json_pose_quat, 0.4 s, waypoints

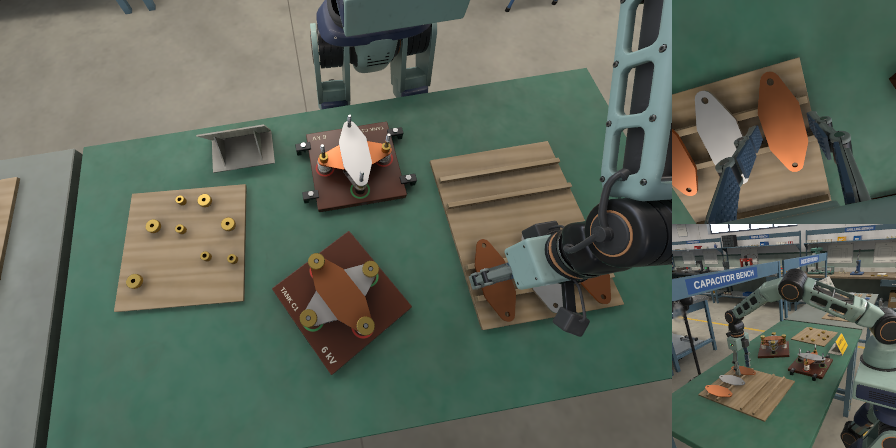R 658 76 41, -1 -1 -100, -1 -100 1, 70. Base. Camera 696 -217 602, -33 3 -94, 17 98 -3
{"arm": {"position": [0.658, 0.076, 0.041], "rotation": [0.003, 1.000, -0.006, -0.003], "gripper": 0.070}, "base": [0.000, 0.000, 0.000]}

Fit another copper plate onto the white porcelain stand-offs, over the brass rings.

{"arm": {"position": [0.658, 0.077, 0.037], "rotation": [0.003, 1.000, -0.006, -0.002]}}
